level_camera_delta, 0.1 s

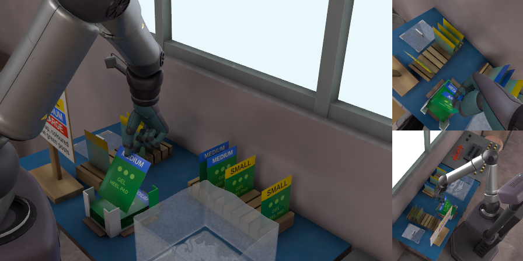R -145 557 923, -42 83 -37, 49 54 68, 0, tips 16 39 123, 16 54 124, 7 45 64, -10 42 58, -22 41 52. Base. Camera 707, 0 48 88, 100 -1 0

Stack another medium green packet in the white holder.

R490503493500500500500t500503499i501497499m500500500r500500500l500500500 B500500500
